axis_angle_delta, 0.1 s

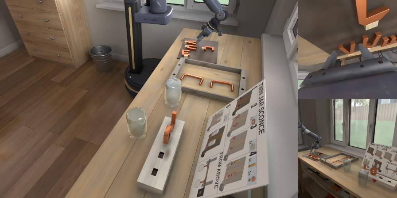R 434 -327 48, -57 1 -82, -3 -100 1, 72. Base. Camera 436 -1765 695, -19 73 -66, 97 25 -1

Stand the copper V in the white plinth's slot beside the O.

position: -0.7 0.0 -1.7; rotation: -0.14 0.08 -0.99 0.7; gripper: 6.6
